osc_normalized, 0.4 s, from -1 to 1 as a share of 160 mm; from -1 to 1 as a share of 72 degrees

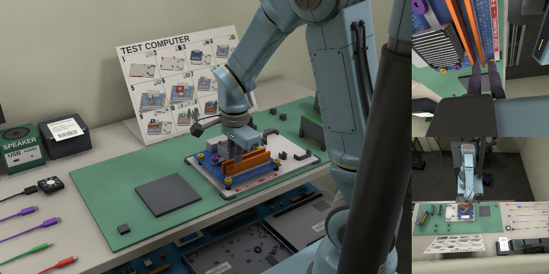R 404 34 96, 0 0 -100, -100 3 0, 13. Base. Camera -258 533 625, 73 -46 -50, -55 -84 -2

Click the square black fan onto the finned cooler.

[0.000, 0.000, 0.000, 0.000, 0.000, 0.000, 0.64, 0.023, 0.612, 0.001]
